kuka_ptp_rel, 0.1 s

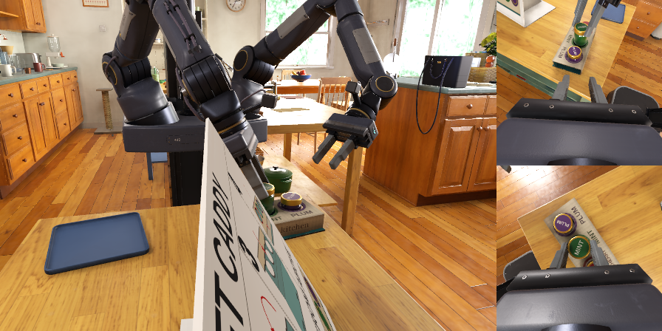R joints -27 64 -24 72 37 39 104, 614 29 885, 19 42 -89, 90 -43 0, 42. L joints 19 46 -5 89 49 53 52, 552 204 905, 26 -75 -61, -94 -33 1, 37. Torso joints 537. Camera 1178 -190 1131, -90 30 -32, 32 95 1

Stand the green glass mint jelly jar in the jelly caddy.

R: PTP_REL {A1 0.62, A2 0.98, A3 0.55, A4 -0.05, A5 0.30, A6 -0.95, A7 -0.70}
R: GRIP(32.0)
